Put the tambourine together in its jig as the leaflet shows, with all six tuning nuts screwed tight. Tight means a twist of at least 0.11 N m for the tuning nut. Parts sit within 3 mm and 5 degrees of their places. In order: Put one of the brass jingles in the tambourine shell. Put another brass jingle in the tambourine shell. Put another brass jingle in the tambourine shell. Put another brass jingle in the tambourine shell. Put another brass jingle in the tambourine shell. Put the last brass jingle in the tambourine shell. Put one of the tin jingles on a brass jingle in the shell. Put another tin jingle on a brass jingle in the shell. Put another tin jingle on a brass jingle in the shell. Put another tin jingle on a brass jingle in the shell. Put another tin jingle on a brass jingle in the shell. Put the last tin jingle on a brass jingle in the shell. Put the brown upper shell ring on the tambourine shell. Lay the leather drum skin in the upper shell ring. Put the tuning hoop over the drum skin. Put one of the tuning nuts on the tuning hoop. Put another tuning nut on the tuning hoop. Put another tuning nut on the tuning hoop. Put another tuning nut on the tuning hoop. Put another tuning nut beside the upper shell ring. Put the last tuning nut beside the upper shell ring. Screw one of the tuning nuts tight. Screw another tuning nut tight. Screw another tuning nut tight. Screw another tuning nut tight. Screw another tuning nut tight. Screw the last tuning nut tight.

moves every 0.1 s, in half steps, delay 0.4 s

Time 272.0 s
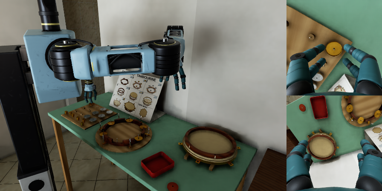C522 R534573462500600500454500589112t519434631i519566631m481566631r481434631e515528388 L399650588500600500521500598040t519528631i519472631m481472631r481528631e364536552

L499528498
L501540497
L499542498
L500530496
L498516496
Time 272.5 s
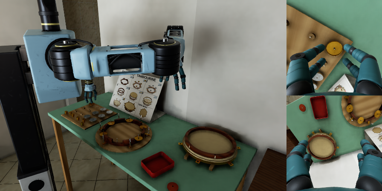C522 R534573462500600500454500589112t519434631i519566631m481566631r481434631e515528388 L399650588500600500521500598040t519528631i519472631m481472631r481529631e364536552

hold
hold
hold
hold
